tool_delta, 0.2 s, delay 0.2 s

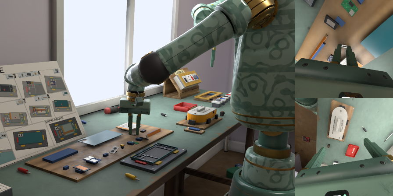R 229 158 1558, 0 100 0, -100 0 3, 110. L -31 393 1270, -1 100 0, -100 -1 5, 15. Camera 415, 1 20 98, 100 -5 0

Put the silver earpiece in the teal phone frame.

R500500500 L512498479500500503497
